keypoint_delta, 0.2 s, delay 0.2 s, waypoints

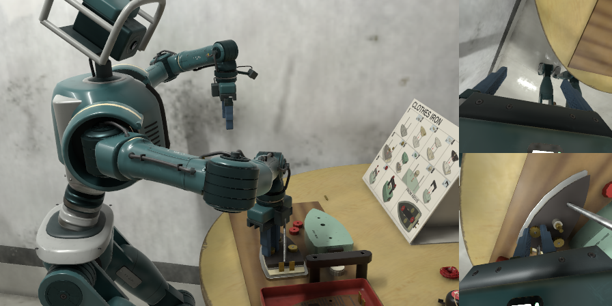R 73 637 1074, 0 100 0, 67 0 74, 20. L -22 459 1538, 0 100 1, 10 1 -99, 110. Base. Camera 1467, -1 35 94, 100 4 0

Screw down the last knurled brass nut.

R500500500507500531493500468 L500500501500500498500501498 B500500500
